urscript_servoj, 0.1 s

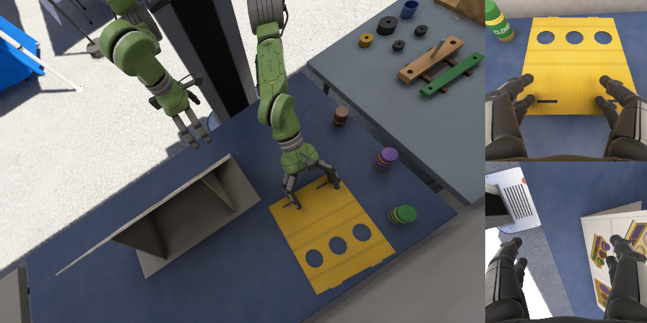R joints 5 -63 86 99 115 158 120, 331 -203 156, 9 6 -99, 98 -21 7, 126, tips 18 -74 147, 18 74 147, -18 74 147, -18 -74 147. L joints -29 0 45 46 -6 -59 137, 655 -34 31, 71 -6 -70, -9 -100 -1, 98, tips 18 57 146, 18 -57 147, -18 -59 147, -18 56 147. Torso joints 651. Base. Camera 755 -153 655, -43 0 -90, 49 84 -23
servoj([0.0879, -1.0951, 1.4924, 1.7193, 2.0147, 2.7600, 2.0932]) # right
rq_move(0) # right
set_thumb([0.018, -0.074, 0.147]) # right
set_index([0.018, 0.074, 0.147]) # right
set_middle([-0.018, 0.074, 0.147]) # right
set_ring([-0.018, -0.074, 0.147]) # right
servoj([-0.4995, 0.0022, 0.7924, 0.7998, -0.1084, -1.0321, 2.3881]) # left
rq_move(57) # left
set_thumb([0.018, 0.057, 0.146]) # left
set_index([0.018, -0.057, 0.147]) # left
set_middle([-0.018, -0.059, 0.147]) # left
set_ring([-0.018, 0.056, 0.147]) # left
set_torso([0.651])
set_base([0.000, 0.000, 0.0000])

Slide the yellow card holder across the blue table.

servoj([0.0894, -1.0941, 1.4928, 1.7172, 2.0153, 2.7600, 2.0921]) # right
servoj([-0.4984, 0.1252, 0.7143, 0.7275, -0.1653, -0.9607, 2.4042]) # left
set_index([0.018, -0.057, 0.146]) # left
set_ring([-0.018, 0.057, 0.147]) # left
set_base([0.000, 0.000, -0.0001])
